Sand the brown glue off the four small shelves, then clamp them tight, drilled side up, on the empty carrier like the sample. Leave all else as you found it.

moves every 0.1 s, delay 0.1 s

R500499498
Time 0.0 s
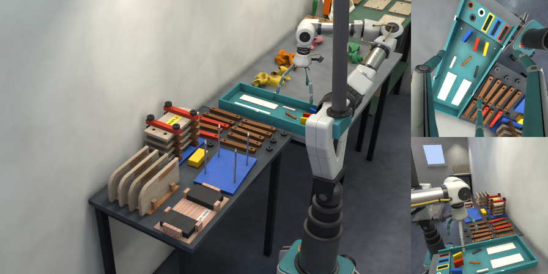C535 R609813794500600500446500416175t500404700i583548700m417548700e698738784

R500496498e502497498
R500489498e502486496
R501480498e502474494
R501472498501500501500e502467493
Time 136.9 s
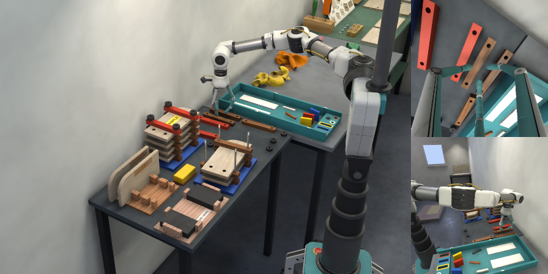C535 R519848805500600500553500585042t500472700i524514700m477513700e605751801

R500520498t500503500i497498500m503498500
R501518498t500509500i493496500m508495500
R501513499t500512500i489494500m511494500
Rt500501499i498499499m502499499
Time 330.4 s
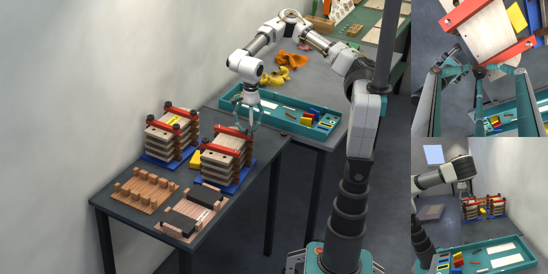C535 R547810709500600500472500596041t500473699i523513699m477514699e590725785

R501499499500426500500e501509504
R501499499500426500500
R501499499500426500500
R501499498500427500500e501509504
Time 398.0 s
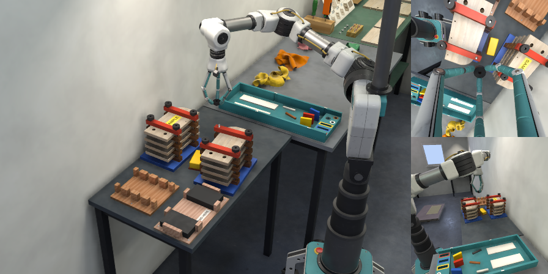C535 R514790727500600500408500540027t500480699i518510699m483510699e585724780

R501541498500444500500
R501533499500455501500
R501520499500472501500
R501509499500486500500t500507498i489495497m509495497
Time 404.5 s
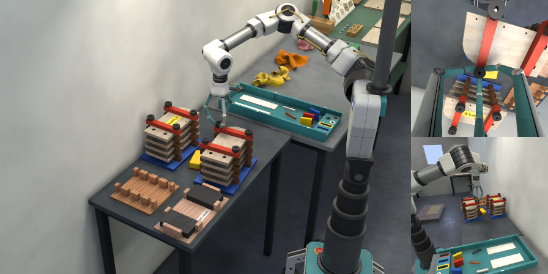C535 R517810724500600500435500424029t500479699i518510699m482510699e586716776

R501500499500449500500t500498500i501501500m499501500
R501500498500434500500t500498500i502500500m499501500
R501498498500428500500t500497500i503501500m498502500e500510505
R501498498500427501500i502501500
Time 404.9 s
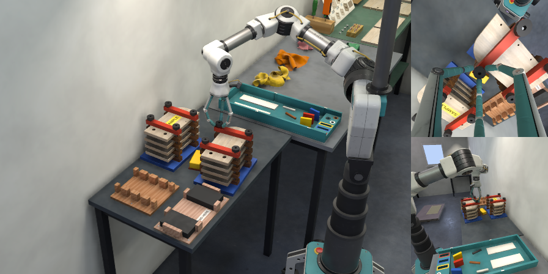C535 R517810724500600500498500400034t500477699i520511699m480511699e585719778

R501498498500426501500t500498500m498502500
R501499499501426500500t500498500i501501500m498501500
R501499499501426500500m498501500
R500499499501426500500t500499501i502501501e499510503
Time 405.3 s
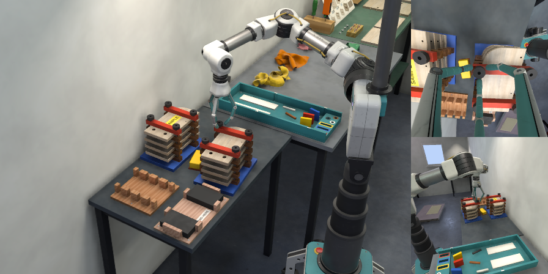C535 R517810724500600500576500435039t500474699i522513699m477513699e585723779

R501498498500426500500t500499501
R501499498500426500500
R501499499500426500500
R501499499500426500500e500509503
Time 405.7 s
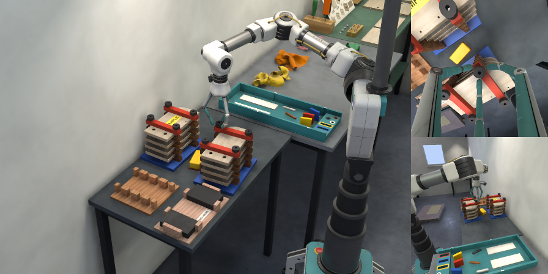C535 R517810723500600500598500518041t500473700i523513700m477513699e585726780

R501499499500426501500
R501498499500426501500
R501499499500426500500
R501499499501426500500e499507501
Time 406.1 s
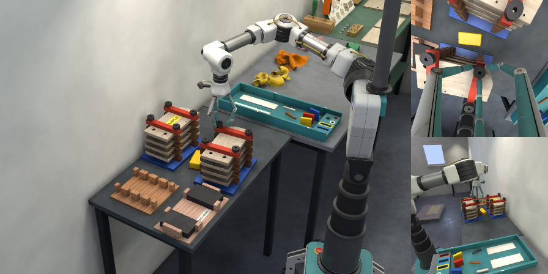C535 R517810724500600500548500588041t500473700i523513700m477513699e585729781

R500499498501426500500
R501498498500426500500
R501498498500426500500e500507502
R501499499500426500500
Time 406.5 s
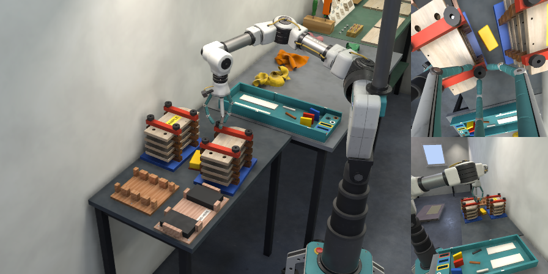C535 R517810723500600500462500592041t500473700i523513700m477513699e584731781

R501499499500426500500
R501499499500426500500
R501499499500426500500e500505501
R501499499500426500500
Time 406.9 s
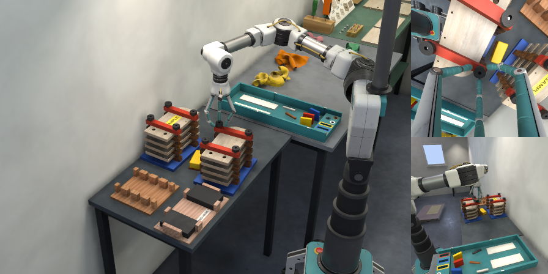C535 R517810724500600500404500529041t500473700i523513700m477513699e584733782

R501499498501430500500
R501499498501450500500
hold
R501499499500491500500
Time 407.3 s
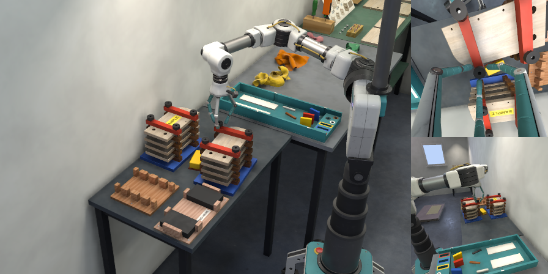C535 R517810723500600500406500465041t500473700i523513700m477513699e584734782

R501499499
hold
hold
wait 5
R501499498500502500500t500506500i495497500m504498501
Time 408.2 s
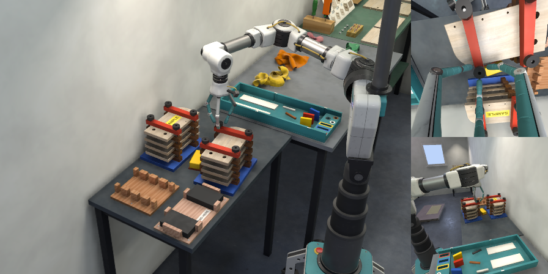C535 R517810724500600500407500463041t500473700i523513700m477513699e584735782

R501499498500508500500t500512500i490494500m509495501
R501499499500529500500t500511500i490494500m510494500
R501499499500551500500t500503498i496498498m504498498e501497500
R501500499500566500500t500508496i489494495m511493495
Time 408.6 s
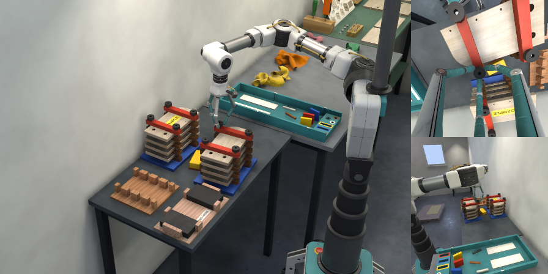C535 R517810724500600500400500492028t500481700i518510701m482511700e584734782

R500500499500572500500t500514494i480490491m518488492
R501499499500574501500t500516495i478489492m519487492
R501498499500574501500t500515495e501492499
R501498499500574500500
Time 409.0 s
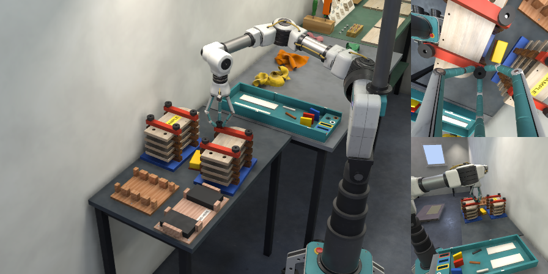C535 R517810723500600500429500571026t500482699i517509699m483511699e584732782

R501498499500574500500m517487493
R501498499500574500500
R501498499500574500500
R501498499500574500500e501493499
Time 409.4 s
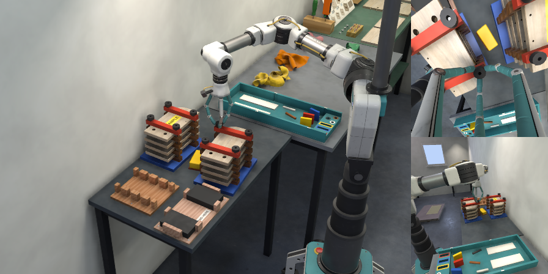C535 R517810723500600500510500599026t500482698i517509699m483510699e584730781

R501498499500574500500
R502498499500574500500
R502498499500574500500
R502498499500574500500e502491499
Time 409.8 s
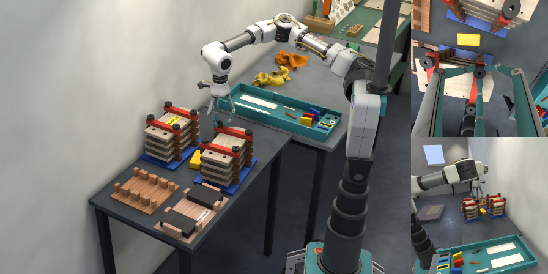C535 R517810724500600500584500555026t500481698i517509699m483510699e585728781

R502498498500575500500
R501498498500575500500
R501498498500574500500
R501498498500574500500
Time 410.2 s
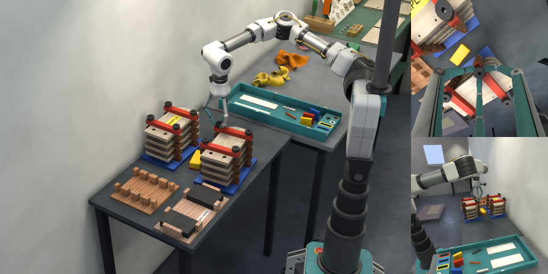C535 R517810724500600500595500469026t500481698i517509699m483510699e585724780

R501498498500574500500e501490497
R501498498500574500500
R501498498500574500500
R501498498500574500500
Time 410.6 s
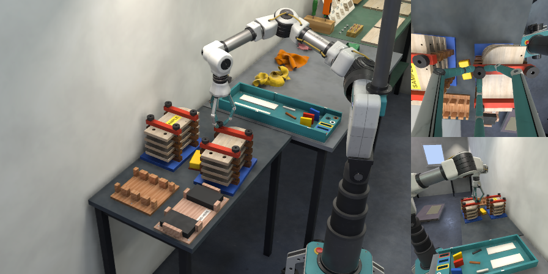C535 R517810724500600500536500407026t500481698i517509699m483510699e585721779

R501498498500574500500
R501498498500574500500e501490496
R501498498500570500500
R501498499500550500500
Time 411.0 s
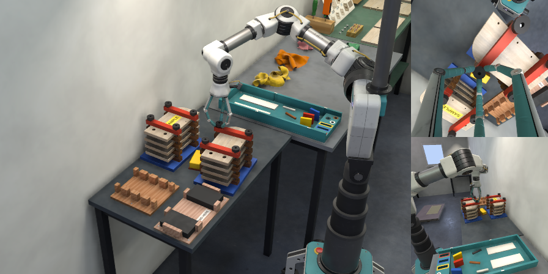C535 R517810723500600500451500413026t500481698i516509699m482509699e585717777

hold
R501498499500509500500
hold
hold
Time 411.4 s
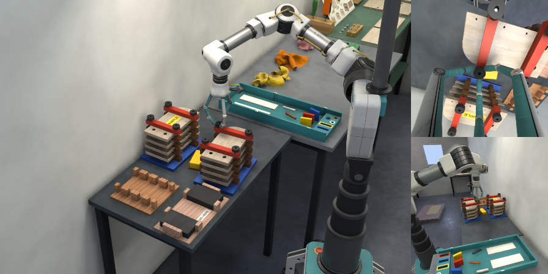C535 R517810723500600500432500426026t500481698i516509699m482510699e586716777

R501498499500497500500t500511497i485492495m514490495
R500498499500491500500t500504499i495497498m505497498
R500498499500471500500t500499500i501500500m499500500
R500498499500450501500t500499500i501500500m499501500
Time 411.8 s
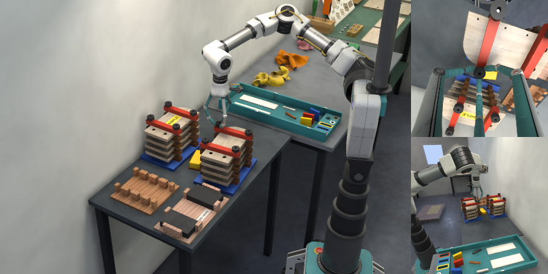C535 R517810723500600500442500418028t500480699i517510699m481510699e585717777

R500498499500434501500t500498500i501501500m499501500
R500499500501428500500i502501500m498502500e499511504
R500499499501426500500t500497500i503502500m497502500
R500499499501426500500i503501500
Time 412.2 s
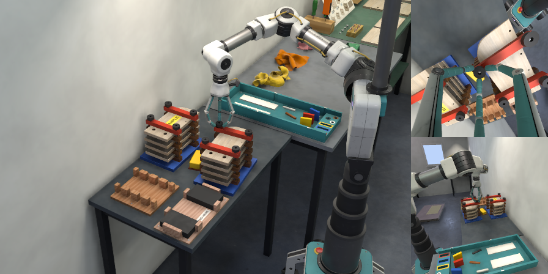C535 R517810724500600500520500402034t500477699i520512699m479512699e585721778

R501499499500426500500
R501499499500426500500t500498500i502501500m499501500e500509504
R501499499500426500500
R501499498500426500500
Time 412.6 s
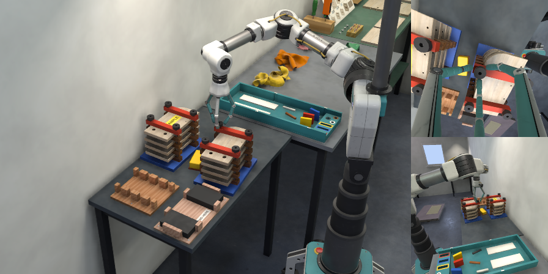C535 R517810724500600500589500454039t500474699i523513699m477513699e585724780

R501499498500426500500t500499500
R501499499500426501500
R501499499500426501500e500509503
R501499499501426501500
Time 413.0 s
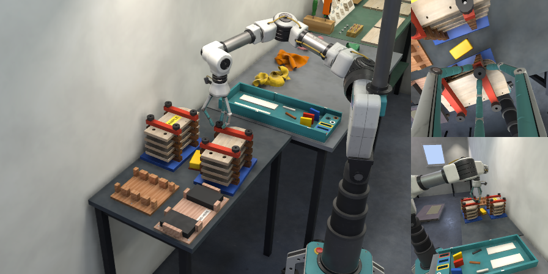C535 R517810724500600500592500540040t500473699i523513699m477513699e585727781

R501498499501426500500
R501499498501426500500
R501499499500426500500e500506502
R501499499500426500500
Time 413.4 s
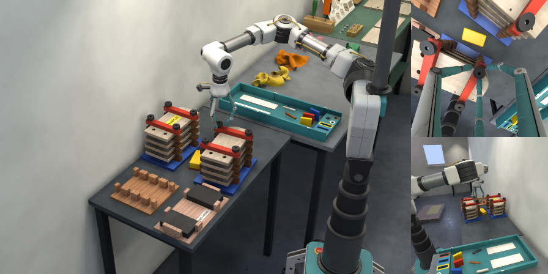C535 R517810724500600500527500596040t500473699i523513699m477513699e584730781

R501498499500426500500
R501499498500426500500
R500499499500426500500
R500499499500426500500e500507502
